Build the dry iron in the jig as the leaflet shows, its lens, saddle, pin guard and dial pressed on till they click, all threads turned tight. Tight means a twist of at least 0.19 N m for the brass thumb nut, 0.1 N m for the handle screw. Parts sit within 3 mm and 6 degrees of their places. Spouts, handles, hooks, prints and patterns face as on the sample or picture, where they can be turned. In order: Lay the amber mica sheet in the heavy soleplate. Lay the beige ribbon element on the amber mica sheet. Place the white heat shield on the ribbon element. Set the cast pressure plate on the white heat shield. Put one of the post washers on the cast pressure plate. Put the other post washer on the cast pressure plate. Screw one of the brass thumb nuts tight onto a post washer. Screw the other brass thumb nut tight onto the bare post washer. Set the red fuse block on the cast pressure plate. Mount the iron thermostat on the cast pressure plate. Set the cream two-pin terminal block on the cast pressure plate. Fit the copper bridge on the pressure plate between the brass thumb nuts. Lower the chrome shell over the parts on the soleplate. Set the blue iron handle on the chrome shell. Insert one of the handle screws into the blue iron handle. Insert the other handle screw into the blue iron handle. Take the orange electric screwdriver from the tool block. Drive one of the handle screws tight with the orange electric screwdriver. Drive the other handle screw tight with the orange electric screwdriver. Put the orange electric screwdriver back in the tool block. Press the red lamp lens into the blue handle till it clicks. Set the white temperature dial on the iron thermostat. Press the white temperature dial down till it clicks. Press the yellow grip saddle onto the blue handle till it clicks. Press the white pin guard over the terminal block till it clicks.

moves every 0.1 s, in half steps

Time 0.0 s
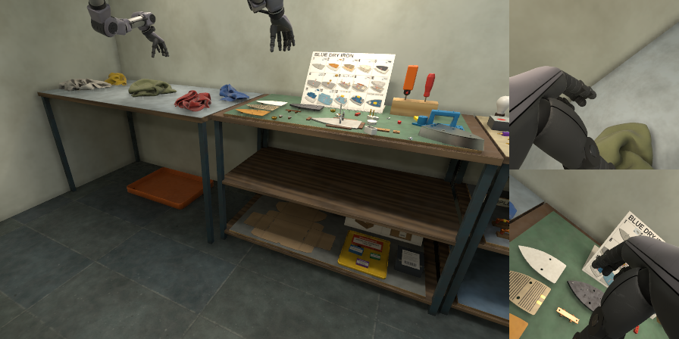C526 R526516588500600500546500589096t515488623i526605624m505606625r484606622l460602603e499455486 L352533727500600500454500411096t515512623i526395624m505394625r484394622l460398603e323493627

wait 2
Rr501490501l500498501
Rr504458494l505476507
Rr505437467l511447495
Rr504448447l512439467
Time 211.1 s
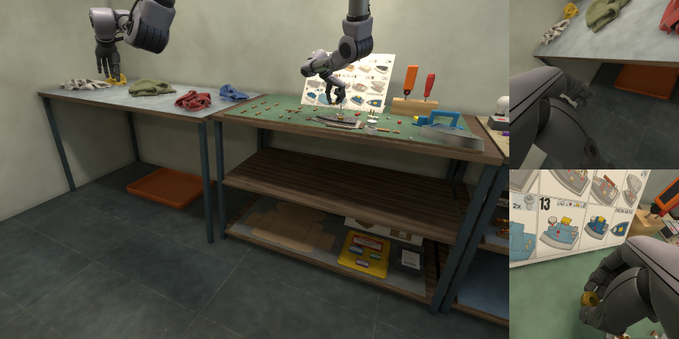C526 R598576601500600499598500518016t515531624i522562626m505562625r488543556l472540551e588511519 L364541542500600500547500412096t515512623i526395624m505394625r484394622l460398603e429501461

R500476479500442500500
R498474479502432501500
R498474479502428501500
R498476479499426502500
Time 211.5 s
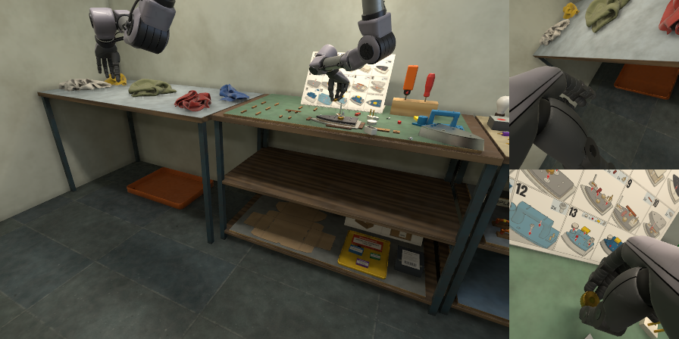C526 R598570596501600500578499562016t515531624i522562626m505562625r488543556l472540551e601510504 L364541542500600500547500412096t515512623i526395624m505394625r484394622l460398603e429501461

R498478479499424502500
R499480477499422502500
R499484475500424500500
R499486477501424502500
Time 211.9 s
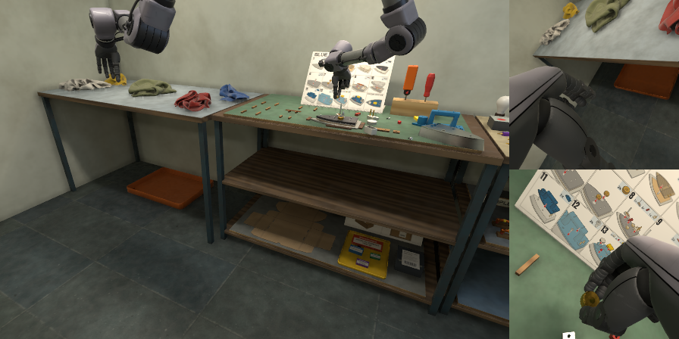C526 R597566591501600500533500594016t515531624i522562626m505562625r488543556l472540551e618502495 L364541542500600500547500412096t515512623i526395624m505394625r484394622l460398603e429501461

R497488476501424502500
R499490477499426502500
R499494475499426502500
R499494477499426502500
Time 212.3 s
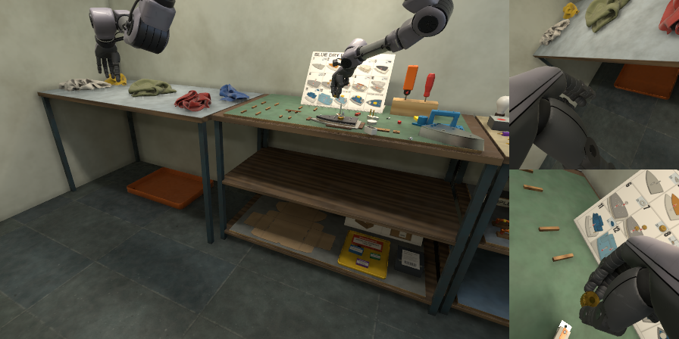C526 R596565586501600500479500598016t515531624i522562626m505562625r488543556l472540551e635489494 L364541542500600500547500412096t515512623i526395624m505394625r484394622l460398603e429501461

R499496475499424502500
R499496477499424502500
R499498477499424502500
R500500477498428501500
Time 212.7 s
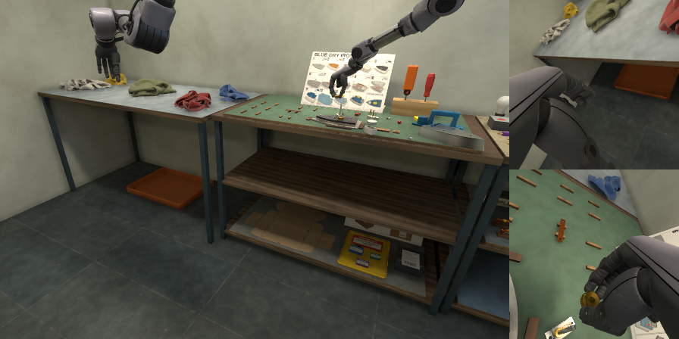C526 R596564581500600501431500572016t515531624i522562626m505562625r488543556l472540551e646474502 L364541542500600500547500412096t515512623i526395624m505394625r484394622l460398603e429501461

R500500477498428499500
R500500477498428499500
R499500477498428501500
R497500476498426501500
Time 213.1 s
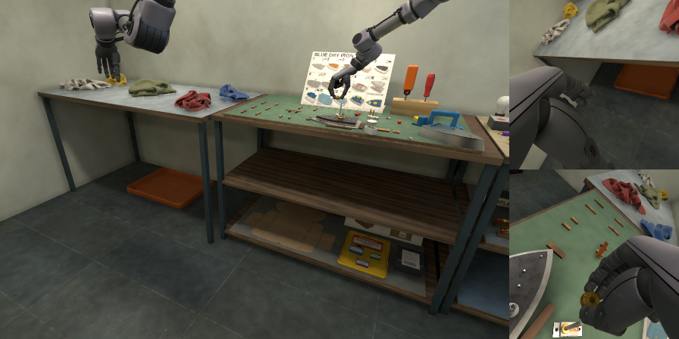C526 R595564575501600501404500527016t515531624i522562626m505562625r488543556l472540551e649464515 L364541542500600500547500412096t515512623i526395624m505394625r484394622l460398603e429501461

R495500476498426501500
R495504474498424501500
R496506472498422501500
R498506472498424499500
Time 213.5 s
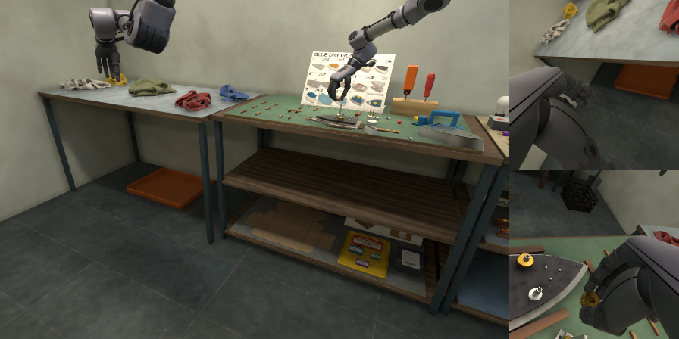C526 R594565570500600501404500473016t515531624i522562626m505562625r488543556l472540551e645471517 L364541542500600500547500412096t515512623i526395624m505394625r484394622l460398603e429501461

R498508472498424499500
R498512472498424499500
R495516474498426499500
R497518474499434498500
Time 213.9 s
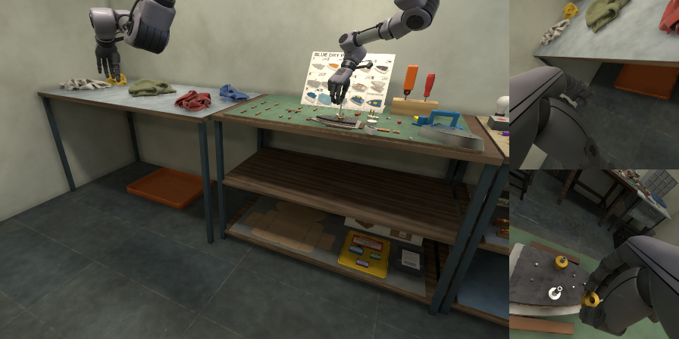C526 R594567564499600501427500432016t515531624i522562626m505562625r488543556l472540551e636484516 L364541542500600500547500412096t515512623i526395624m505394625r484394622l460398603e429501461

R497516476499442498500
R497514480499454498500
R499512483498464499500
R500508487498474499500
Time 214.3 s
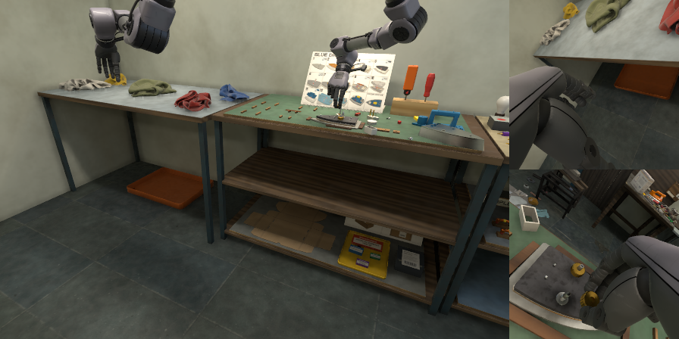C526 R593571559499600500457500410016t515531624i522562626m505562625r488543556l472540551e627494513 L364541542500600500547500412096t515512623i526395624m505394625r484394622l460398603e429501461

R500504492499484498500
R499502498499492498500
R498502499
R500502500
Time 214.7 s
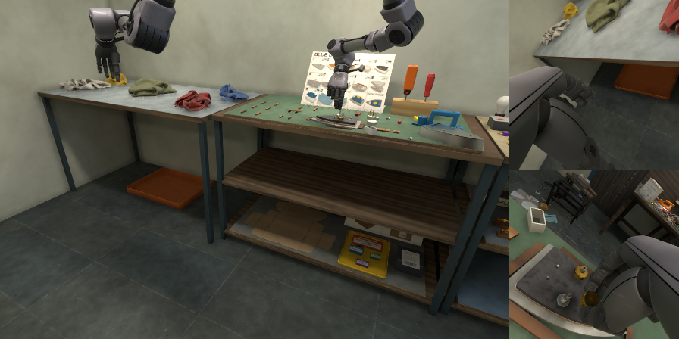C526 R593571559500600500462500407016t515531624i522562626m505562625r488543556l472540551e624496512 L364541542500600500547500412096t515512623i526395624m505394625r484394622l460398603e429501461

hold
hold
hold
R514500496
R526502489
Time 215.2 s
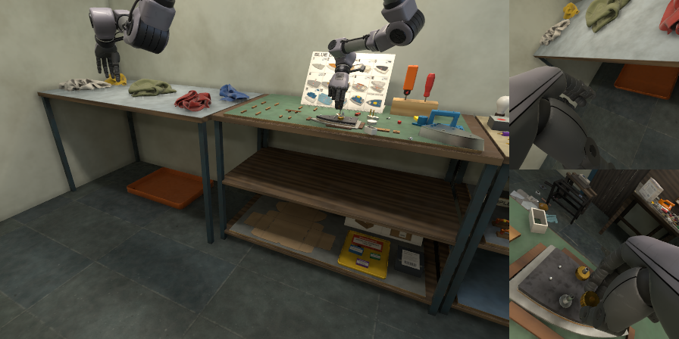C526 R595572558500600500462500407016t515531624i522562626m505562625r488543556l472540551e625496512 L364541542500600500547500412096t515512623i526395624m505394625r484394622l460398603e429501461

R531504488
R521506492
R511508497
R504510499
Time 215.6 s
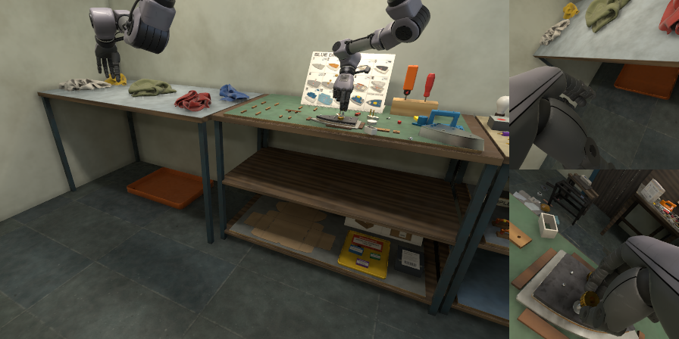C526 R599573557500600500462500407016t515531624i522562626m505562625r488543556l472540551e628493512 L364541542500600500547500412096t515512623i526395624m505394625r484394622l460398603e429501461

R500510500
R498508499
R500506500
R500506500
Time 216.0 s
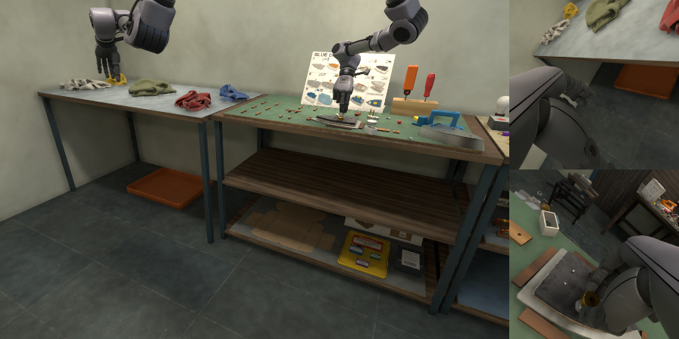C526 R599574557500600500462500407016t515531624i522562626m505563625r488543556l472540551e627495511 L364541542500600500547500412096t515512623i526395624m505394625r484394622l460398603e429501461

R500504500
hold
hold
R500504500
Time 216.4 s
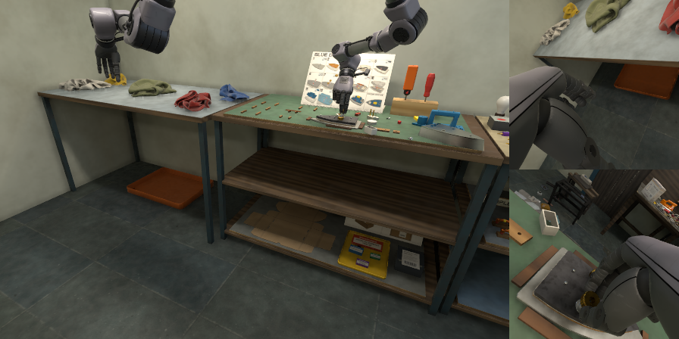C526 R599575556500600500462500407016t515531624i522562626m505563625r488543556l472540551e626495511 L364541542500600500547500412096t515512623i526395624m505394625r484394622l460398603e429501461

R500510500
R500512500
R500510500
R500510500t502514496i499491497m500494498
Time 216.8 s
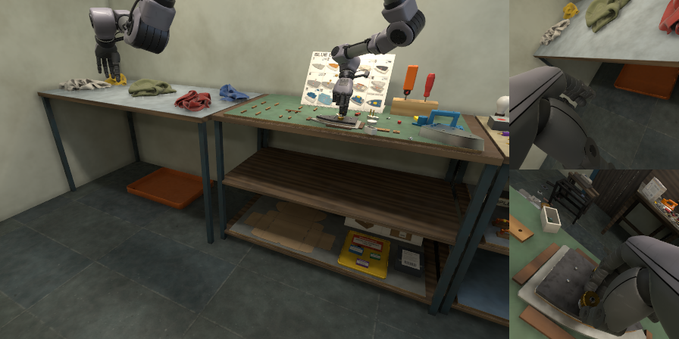C526 R599577556500600500462500407016t515531624i522562626m505562625r488543556l472540551e624496511 L364541542500600500547500412096t515512623i526395624m505394625r484394622l460398603e429501461

R500508500
hold
hold
hold
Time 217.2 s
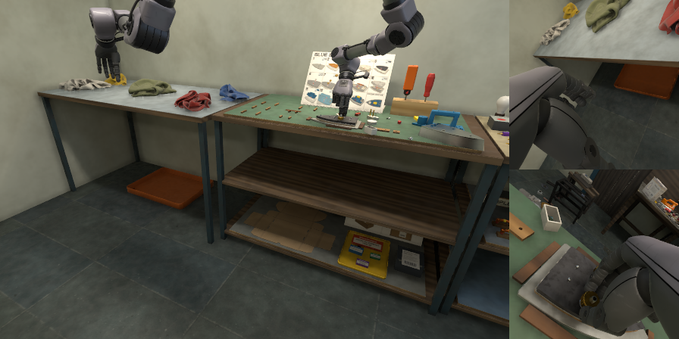C526 R599578556500600500462500407016t515531624i522562626m505563625r488543556l472540551e624497511 L364541542500600500547500412096t515512623i526395624m505394625r484394622l460398603e429501461

R502500501502526501500
R502500501502556501500
R502500501500584500500
R499500502500604500500
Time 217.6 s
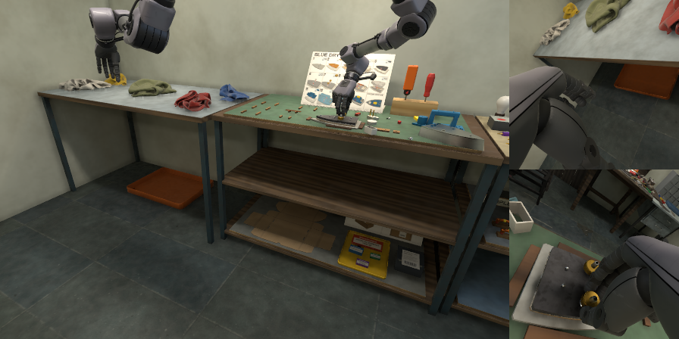C526 R598578556501600500426500433016t514531624i522562626m505563625r488543556l472540551e632490510 L364541542500600500547500412096t515512623i526395624m505394625r484394622l460398603e429501461

R501498502500612500500
R502498501502612501500
R501500502502614501500
R501500502502612501500
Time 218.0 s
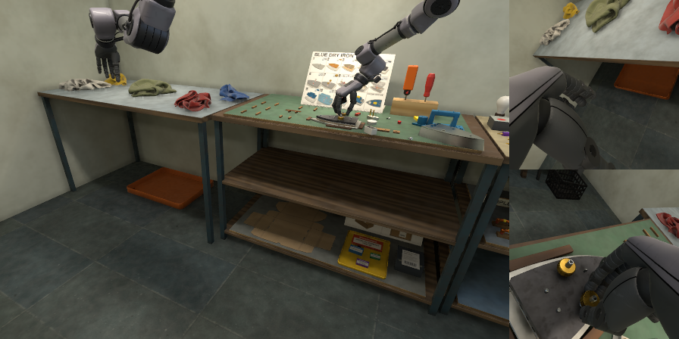C526 R598579556501600499400501507016t515531624i522563626m505563625r488543556l472540551e645475505 L364541542500600500547500412096t515512623i526395624m505394625r484394622l460398603e429501461

R502500501502596501500
R504500501502580501500
R503500503502572501500
R501500502502570501500
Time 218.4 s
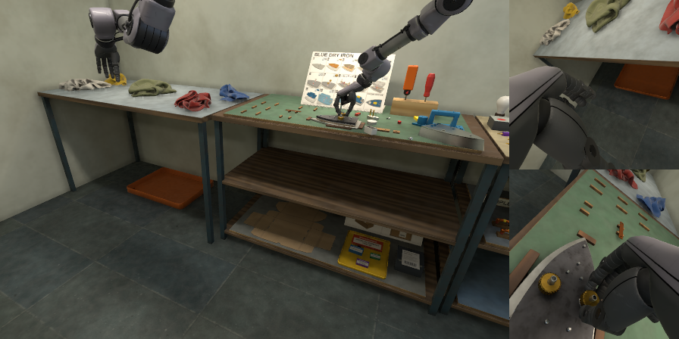C526 R598579556500600499421501561016t516531624i522563626m505563625r488543556l472540551e646474492 L364541542500600500547500412096t515512623i526395624m505394625r484394622l460398603e429501461

R501500502502568499500
R501500502502568499500
R501500502502568499500
R501500502502572499500
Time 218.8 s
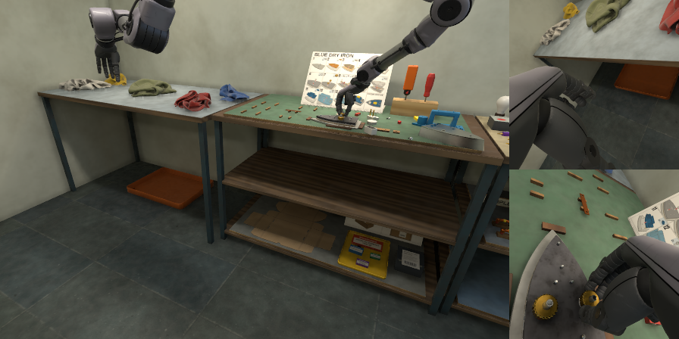C526 R598578556500600499459501591016t516531624i522563626m505562625r488543556l472540551e637483476 L364541542500600500547500412096t515512623i526395624m505394625r484394622l460398603e429501461

R501500502502574499500
R501500502502584499500
R501500502500598500500
R501500502500608500500
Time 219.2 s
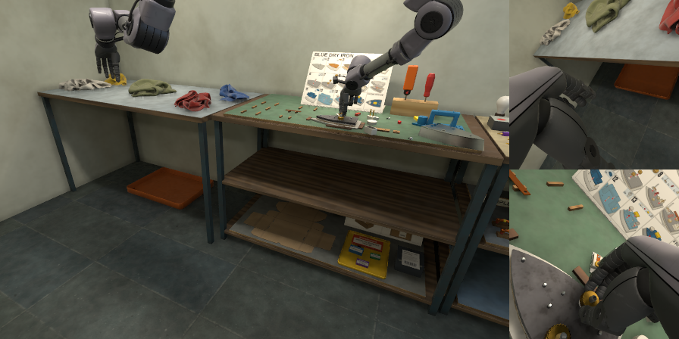C526 R598579556499600499523501597016t516531624i522563626m505562625r488543556l472540551e624491467 L364541542500600500547500412096t515512623i526395624m505394625r484394622l460398603e429501461

R501500502501612498500
R503500503501610498500
R503500503501610498500
R503500503499612498500
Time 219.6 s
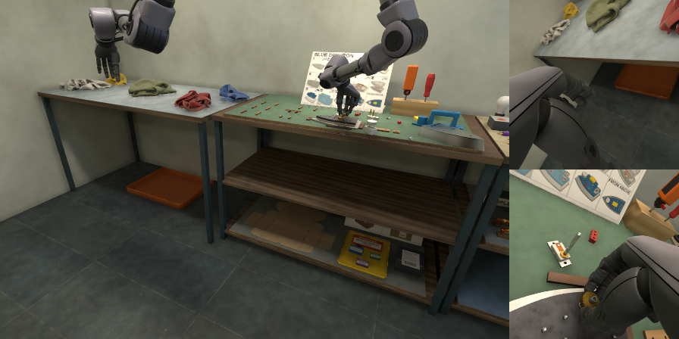C526 R598579557499600501586500550016t515530624i522562625m505562625r488543556l472540551e605504468 L364541542500600500547500412096t515512623i526395624m505394625r484394622l460398603e429501461

R502500501498612499500
R502498501498600499500
R502500501498584499500
R502500501499558498500
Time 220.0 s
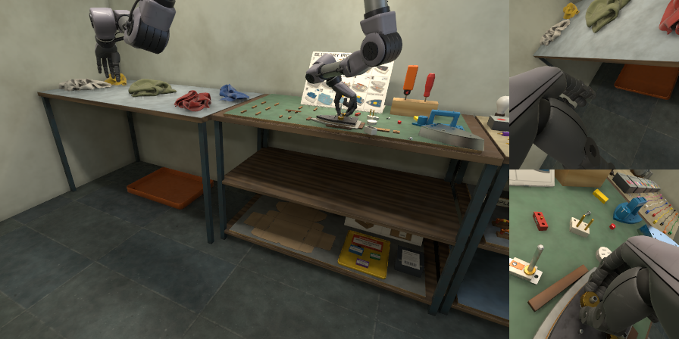C526 R598579557500600501599500485016t514530624i522562625m505562625r488543556l472540551e596511482 L364541542500600500547500412096t515512623i526395624m505394625r484394622l460398603e429501461

R502498501498526499500
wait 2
Rt502511497i500494498m500496498
Rt500504499i500498499m500499499
Rt500499500i500501500m500501500
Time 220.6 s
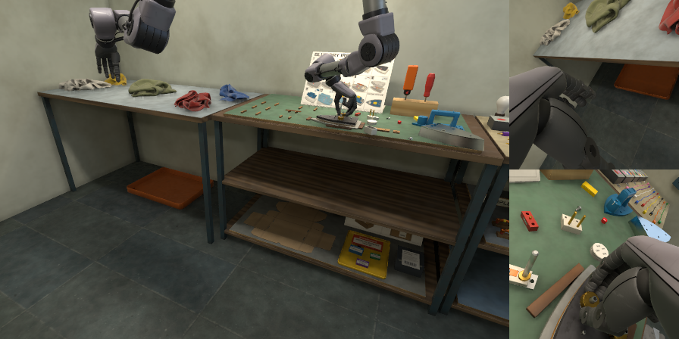C526 R598579557500600500598500479018t514529624i522562625m505563625r488543556l472540551e595512486 L364541542500600500547500412096t515512623i526395624m505394625r484394622l460398603e429501461

hold
Rt500499500i500501500m500501500
Ri500501500m500501500
Rt500498500i500503500m500503500
Rt501495500i501506500m500506500r500499503l500499502
Rm500505500r500498506l500498505
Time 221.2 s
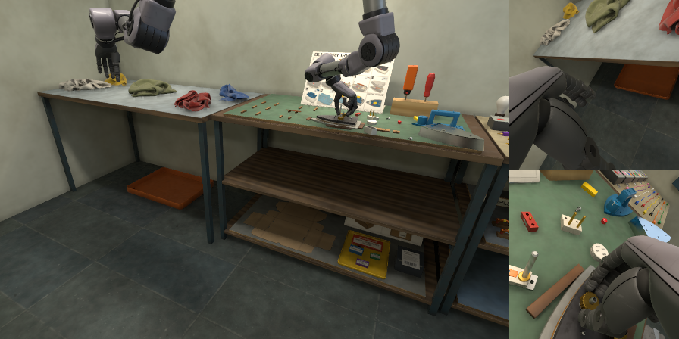C526 R598578557500600500598500479025t514526625i522566625m505566625r488542556l472540551e595512485 L364541542500600500547500412096t515512623i526395624m505394625r484394622l460398603e429501461

Rt501498500r500497507l501498506
Rr500499506l500499505
Rr500500504l500500504
R500500500500496500500r500500503l500500502
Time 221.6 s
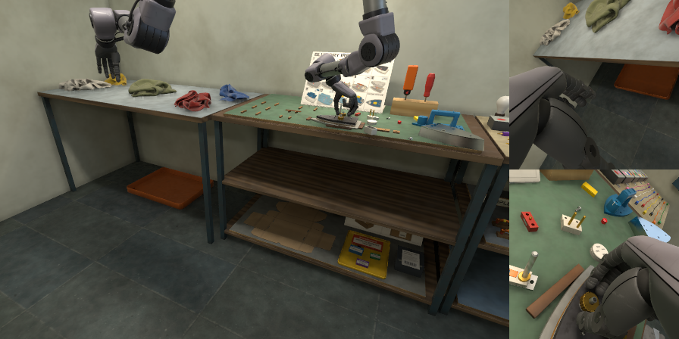C526 R598578557500600500598500479031t515524625i522569625m505569625r489540564l473538557e595512485 L364541542500600500547500412096t515512623i526395624m505394625r484394622l460398603e429501461

R498502499500474500500
R498502499500448500500
R499500498500422500500
R499500498500404500500l500500501
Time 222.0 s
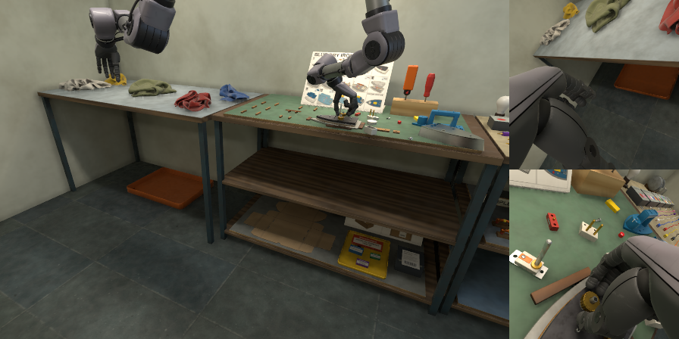C526 R598579557500600499599500513030t515524625i522570625m505569625r489540566l473538559e597510478 L364541542500600500547500412096t515512623i526395624m505394625r484394622l460398603e429501461

R501500498502394501500
R501500498502392501500
R501498498502390501500
R501498498501390502500
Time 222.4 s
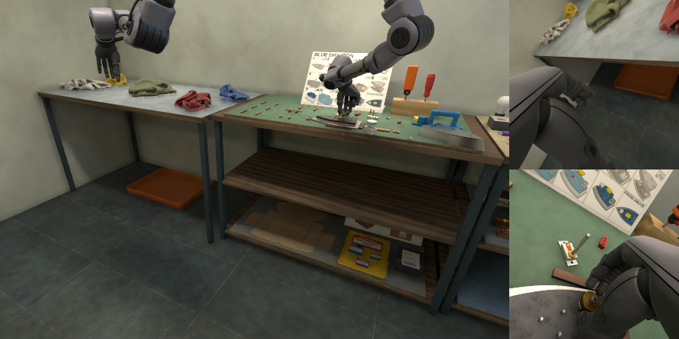C526 R598579556501600499562500579030t515524625i522570625m505569625r489540566l473538560e610500466 L364541542500600500547500412096t515512623i526395624m505394625r484394622l460398603e429501461

R501498498501392502500
R502500499501394502500
R502500499499404502500
R502498501499410502500
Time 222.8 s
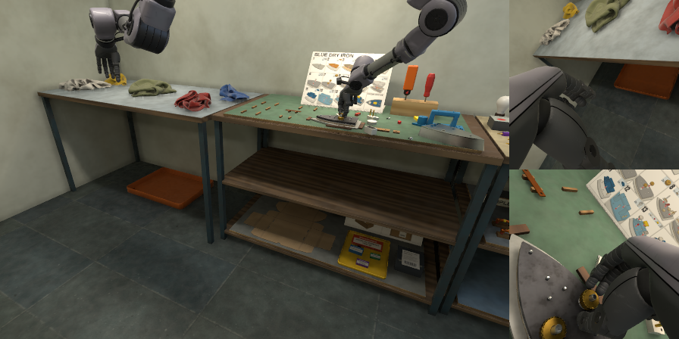C526 R598579556501600499491501600030t515524625i522570625m505569625r489540566l473538560e629488469 L364541542500600500547500412096t515512623i526395624m505394625r484394622l460398603e429501461

R502498501501420502500
R502498501501426502500
R502500501500432500500
R501500502500434500500
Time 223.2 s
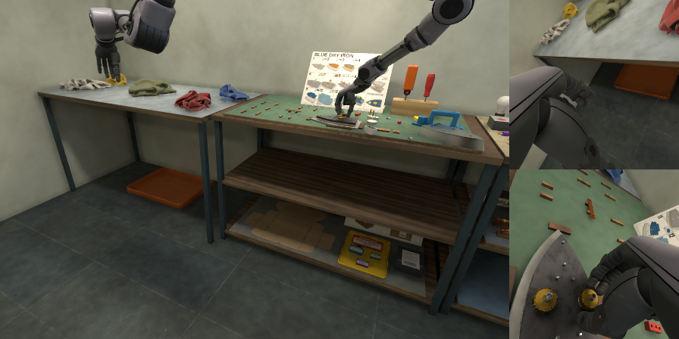C526 R599579556500600500446500584030t515524625i522570625m505569625r489540566l473538560e639480479 L364541542500600500547500412096t515512623i526395624m505394625r484394622l460398603e429501461

R499500502498432499500
R502500501498434499500
R500498500498432499500
R500498500498422499500
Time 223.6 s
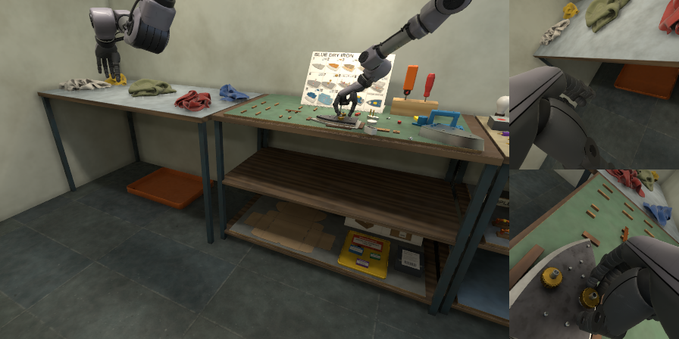C526 R599579556501600501413500549030t515524625i522570625m505569625r489540566l473538560e647473496 L364541542500600500547500412096t515512623i526395624m505394625r484394622l460398603e429501461

R499498502498412501500
R499498502498400501500
R499498502498396501500
R500500500498394501500
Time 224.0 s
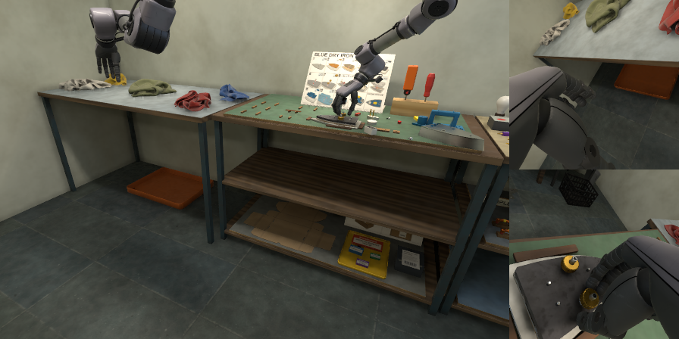C526 R599578557500600501403500476030t515524625i522570625m505569625r489540566l473538560e643478507 L364541542500600500547500412096t515512623i526395624m505394625r484394622l460398603e429501461

R500500500498394499500
R498500499497404497500
R498500499497420497500
R500502500499450498500
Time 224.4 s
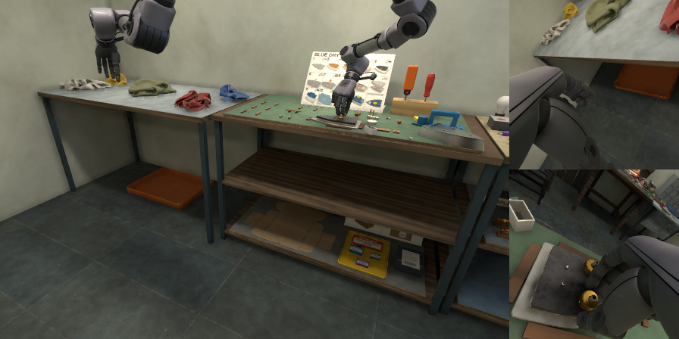C526 R598578557499600501439500421030t515524625i522570625m505569625r489540566l473538560e630491511 L364541542500600500547500412096t515512623i526395624m505394625r484394622l460398603e429501461

R502502499499478498500
hold
R500500500t500502500i500499500m500499500
Rt500505500i500496500m500496500
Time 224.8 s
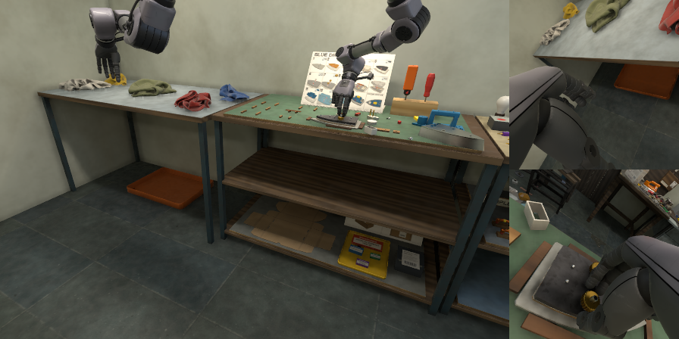C526 R599579556500600500447500415030t515524625i522569625m505569625r489540566l473538560e628494511 L364541542500600500547500412096t515512623i526395624m505394625r484394622l460398603e429501461

Rt500506500i500495500m500495500
Rt500505500i500495500m500495500
Rt500505500i500495500m500495500
Rt500505500i499495500m500499500
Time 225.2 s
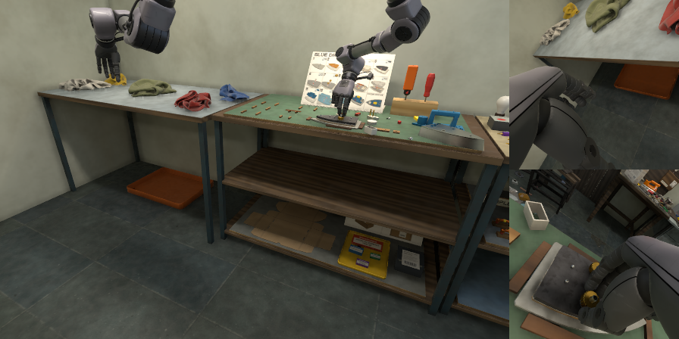C526 R599579556500600500447500415020t515530625i522565626m505565626r489540566l473538560e628494511 L364541542500600500547500412096t515512623i526395624m505394625r484394622l460398603e429501461

Rt500504499i500498499m500498499l500500499
Rt501509497i500496498m500496498r500501498l500500498
R500500500500502500500t501514495i499493497m500493497r500500497l500500497
R500500500500520500500
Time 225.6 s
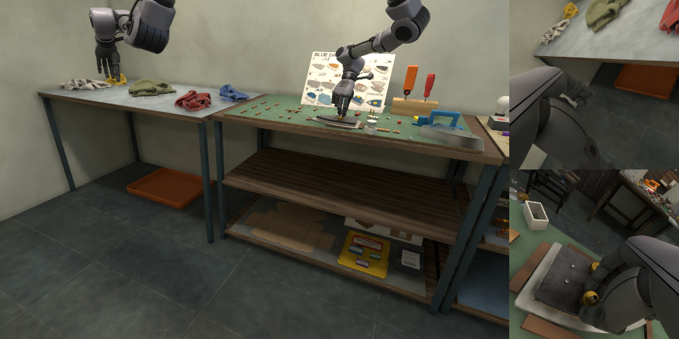C526 R599579556500600500447500415017t515531624i522564625m505564625r489540564l473538558e628494511 L364541542500600500547500412096t515512623i526395624m505394625r484394622l460398603e429501461

R500500500500544500500t501514495i499492498m500493497r500500497l500500498
R500498500500570500500t502514496r500500497l500500498
R500498500500592500500l500500498
R500500500500604500500r500500497l500500498
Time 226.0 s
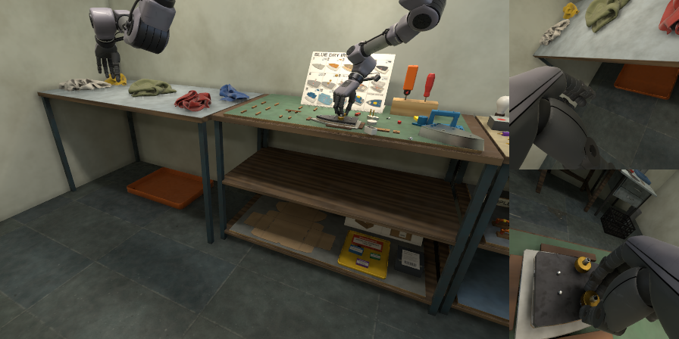C526 R599579556501600499410500457017t515532624i522563625m505563625r489540561l473538555e637485509 L364541542500600500547500412096t515512623i526395624m505394625r484394622l460398603e429501461

R500500500502608501500
R500500500502604501500m500493498r500501497l500501498
R502500501502600501500
R501500502502590501500
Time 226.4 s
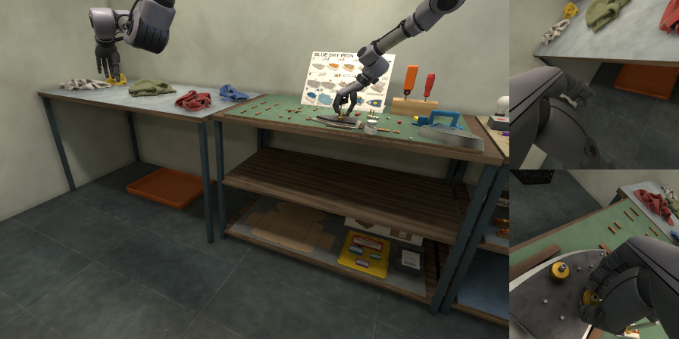C526 R598579556500600499404501529016t516532624i522564625m505563625r488541557l473539553e647473502 L364541542500600500547500412096t515512623i526395624m505394625r484394622l460398603e429501461

R501500502502578501500t501513496r500501499l500501498
R501500502502570499500
R501500502502568499500
R501500502502566501500t500513496r500501499l500501499
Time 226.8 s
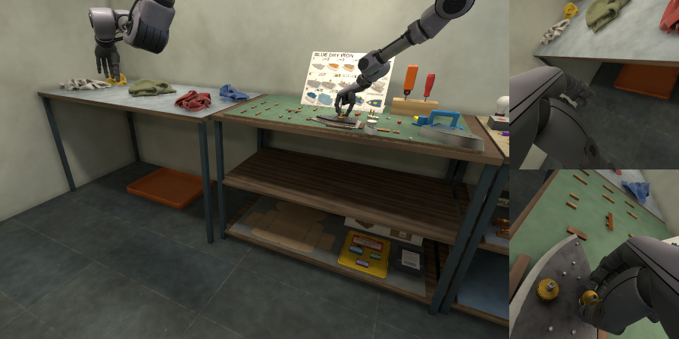C526 R598579556500600499431500572016t516532624i522564625m505563625r488542557l472540551e643477486 L364541542500600500547500412096t515512623i526395624m505394625r484394622l460398603e429501461

R501500502502566501500
R499500502501570498500
R499500502501576498500
R501500502502580499500
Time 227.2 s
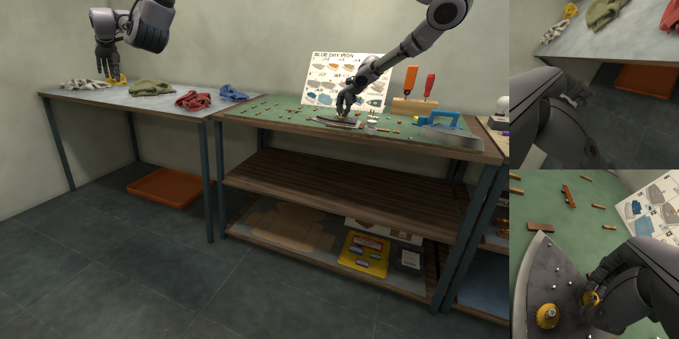C526 R598579556500600499476501597016t516532624i522564625m505563625r488543556l472540551e633485472 L364541542500600500547500412096t515512623i526395624m505394625r484394622l460398603e429501461

R501500502502586499500
R501500504501596498500
R503500505500604500500
R503500503500606500500
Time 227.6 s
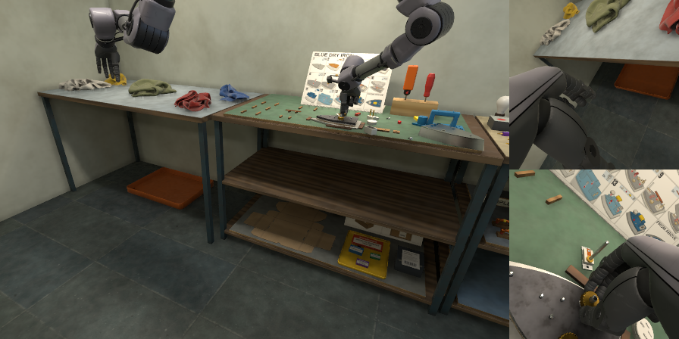C526 R598579556499600500544501590017t515531624i522563625m505562625r488543556l472540551e619495465 L364541542500600500547500412096t515512623i526395624m505394625r484394622l460398603e429501461

R503500503501608498500
R503500503499610498500
R503500503499608498500
R504500501499608498500
